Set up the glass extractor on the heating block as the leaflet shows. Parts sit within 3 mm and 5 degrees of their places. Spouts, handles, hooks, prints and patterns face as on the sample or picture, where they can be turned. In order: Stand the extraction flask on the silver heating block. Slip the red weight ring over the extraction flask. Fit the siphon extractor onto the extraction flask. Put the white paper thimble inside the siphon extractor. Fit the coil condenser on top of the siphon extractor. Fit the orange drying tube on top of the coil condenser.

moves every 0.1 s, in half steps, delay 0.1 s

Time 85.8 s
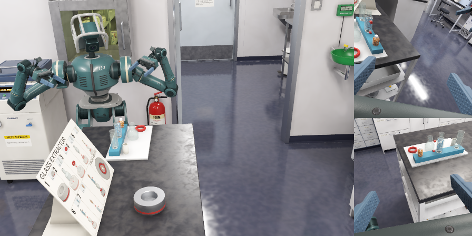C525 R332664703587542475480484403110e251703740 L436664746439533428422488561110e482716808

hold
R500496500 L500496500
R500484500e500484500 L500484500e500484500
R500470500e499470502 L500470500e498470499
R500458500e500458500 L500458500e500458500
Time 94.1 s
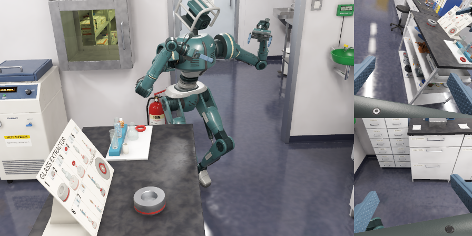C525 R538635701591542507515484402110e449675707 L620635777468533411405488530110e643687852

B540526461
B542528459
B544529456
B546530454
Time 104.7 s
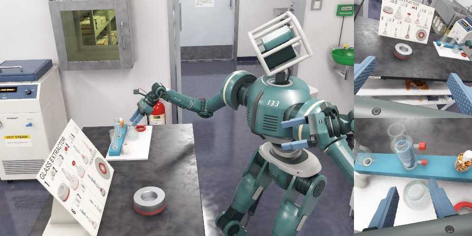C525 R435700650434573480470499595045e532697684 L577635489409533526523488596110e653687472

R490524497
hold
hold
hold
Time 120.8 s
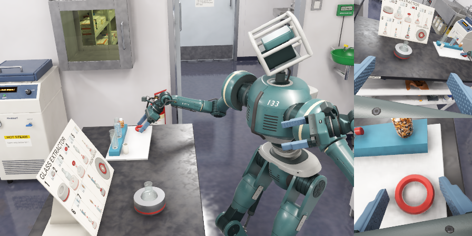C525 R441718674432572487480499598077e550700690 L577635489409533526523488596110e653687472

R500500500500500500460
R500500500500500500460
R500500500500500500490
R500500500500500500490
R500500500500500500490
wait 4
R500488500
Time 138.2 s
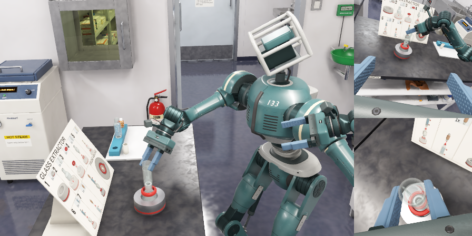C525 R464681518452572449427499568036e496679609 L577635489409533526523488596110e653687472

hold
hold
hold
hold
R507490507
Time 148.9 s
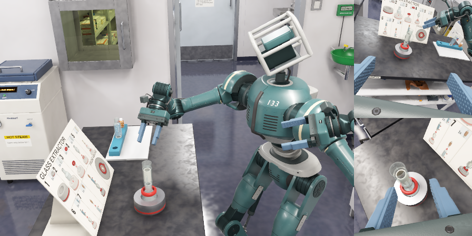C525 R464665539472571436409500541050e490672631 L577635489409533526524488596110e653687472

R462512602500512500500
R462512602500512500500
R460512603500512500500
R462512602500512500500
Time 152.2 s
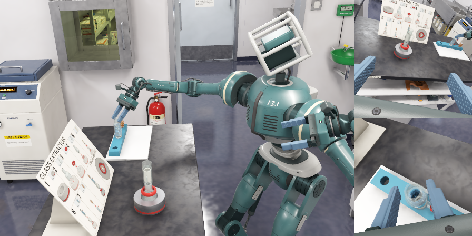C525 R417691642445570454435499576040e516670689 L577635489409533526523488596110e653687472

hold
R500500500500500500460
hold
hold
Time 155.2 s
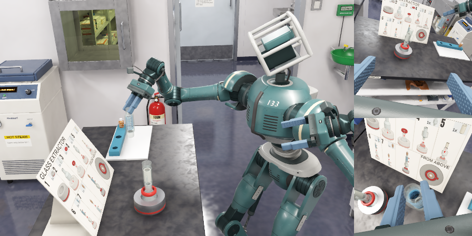C525 R445647568446571454435500576024e489662646 L577635489409533526523488596110e653687472

R540482397
R540482399498500500500
R538482402
R538484404
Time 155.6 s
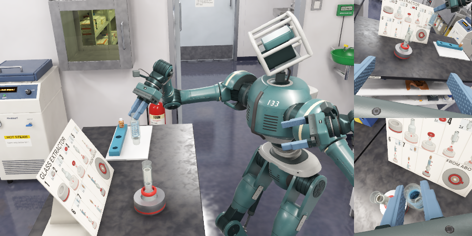C525 R453644546447570453435501576024e488658627 L577635489409533526523488596110e653687472

R537486408
R532490418
R529494427
R522502441
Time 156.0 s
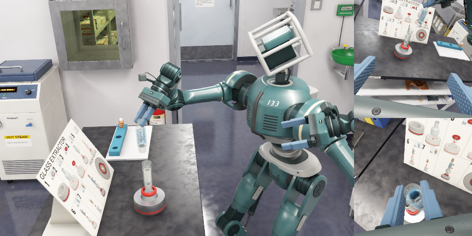C525 R461641527447571453435501576024e490652610 L577635489409533526523488596110e653687472

R518508456
R511512473
R507514487
R502510496500498500500
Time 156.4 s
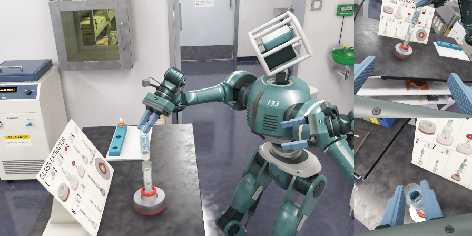C525 R464643518447570453435501576024e493650602 L577635489409533526523488596110e653687472

hold
hold
hold
R502502500
R502504500500502500500
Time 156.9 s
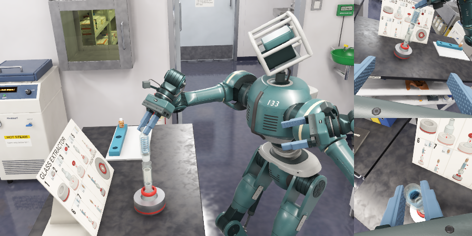C525 R464644518447570453434501575024e493651602 L577635489409533526523488596110e653687472

R500506500
R500508500e497496506
R500508500e495494513
R502508500
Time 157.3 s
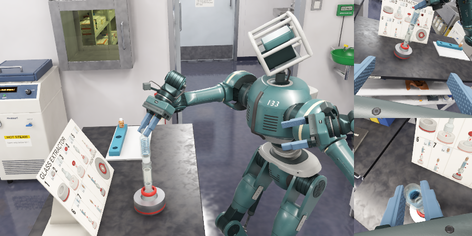C525 R464646518447570453435501576024e493651603 L577635489409533526523488596110e653687472

R502510500
R500512500
R498510500
R500514500
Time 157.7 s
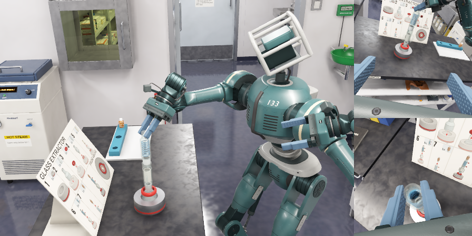C525 R464647518446570453435501576024e492652604 L577635489409533526523488596110e653687472

R500518500502500500500
R500516500
R500516500
R498516500
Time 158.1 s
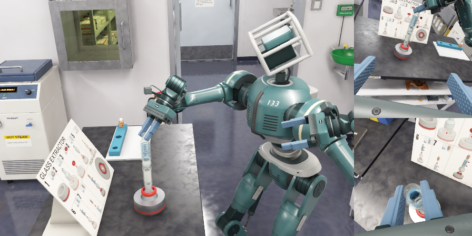C525 R464650518446570453435500576024e492653604 L577635489409533526523488596110e653687472

R498518500
R500518500
R500518500
R500516500
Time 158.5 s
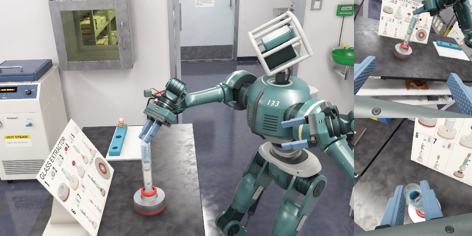C525 R464652518446570453435501576024e492655605 L577635489409533526523488596110e653687472

R500516500
R500520500
R498500500500500500500
R498500498502500498500
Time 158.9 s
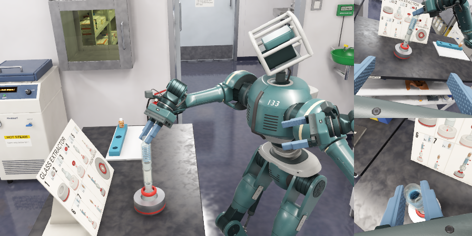C525 R465653518446569453435501576024e492656606 L577635489409533526524488596110e653687472

hold
hold
R500500500
hold
R500502500500500500520
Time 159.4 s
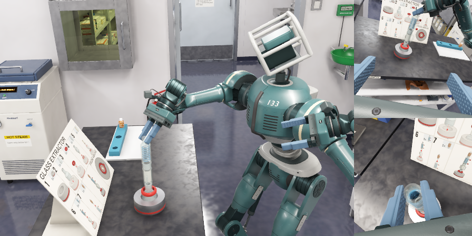C525 R464653518446570453435501576024e492655605 L577635489409533526524488596110e653687472

hold
hold
hold
hold
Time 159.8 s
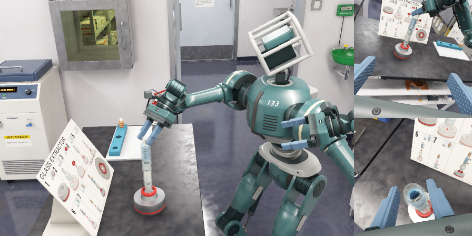C525 R464653518446570453435501576044e492655605 L577635489409533526523488596110e653687472

hold
R507490505
R513480511
R520472520
R525470530502500500509
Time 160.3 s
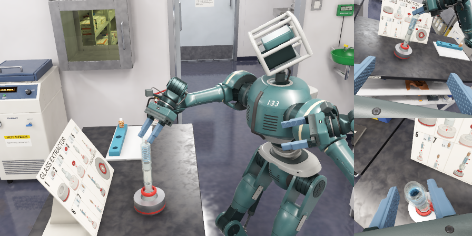C525 R466651519446570453435501576044e492654606 L577635489409533526523488596110e653687472

R517476545
R504488562500502500500e484490556
R490506579e480500582
R479520593e485516588
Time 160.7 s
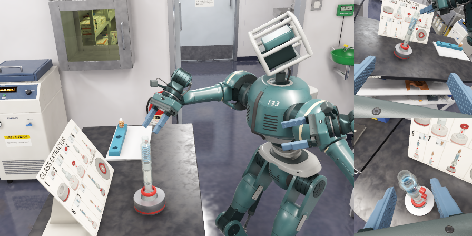C525 R469646528446570454435500576053e490652613 L577635489409533526524488596110e653687472

R473528595500502500500
R470530596
R470530596
R469532596500502498500
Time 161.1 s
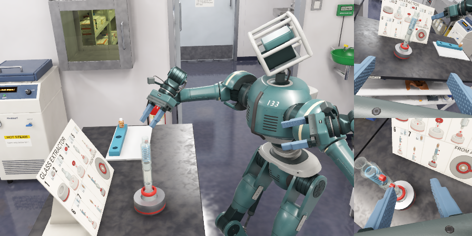C525 R464651549445570454436500577053e487657633 L577635489409533526524488596110e653687472

R469532596
R469530596500502500500
R469530596
R469530594500502500500e544514596
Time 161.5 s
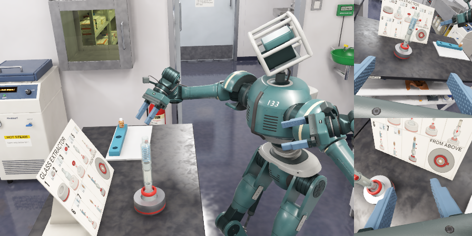C525 R458658570444569454437500578053e492663656 L577635489409533526524488596110e653687472

R469530596e549504589
R469532596502502500500e558488597
R469530596
R469530596500504500500
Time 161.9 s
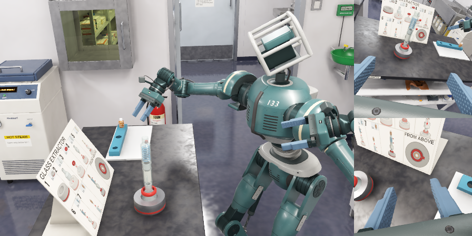C525 R451664591444570455438500578053e503663677 L577635489409533526524488596110e653687472

R469532596
R470530596
R470530596
R470530596500502502500
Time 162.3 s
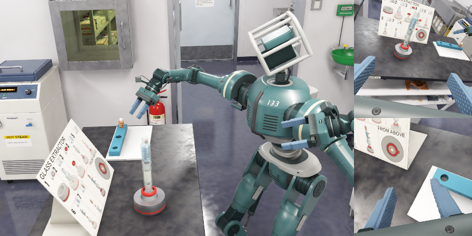C525 R445671612443569456439500579053e519650695 L577635489409533526524488596110e653687472

R470528598
R470528598500502500500e542462516
R470530598500502500500e529484511
R469532596500502500500
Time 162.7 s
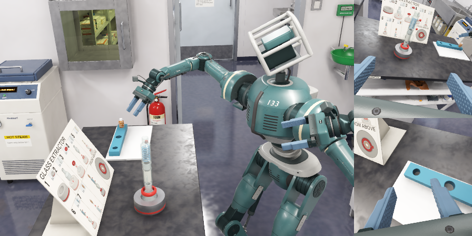C525 R438677633442569457440499580053e531636700 L577635489409533526524488596110e653687472

R469532596500502500500
R469530594500502500500
R471530589
R470534583
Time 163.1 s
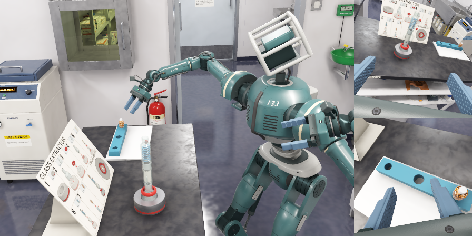C525 R431684654441569458441499581053e534636702 L577635489409533526524488596110e653687472

R471534571500502502500
R471534555
R474532537
R476532523
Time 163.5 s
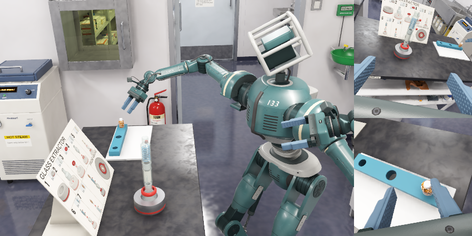C525 R425691670440568458442499582053e531641701 L577635489409533526524488596110e653687472

R483526508
R488518499
hold
R498502500
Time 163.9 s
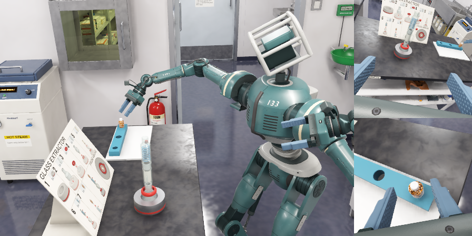C525 R421696673440568458442499582053e527645700 L577635489409533526524488596110e653687472

hold
hold
R498508498500500500490
R496518496
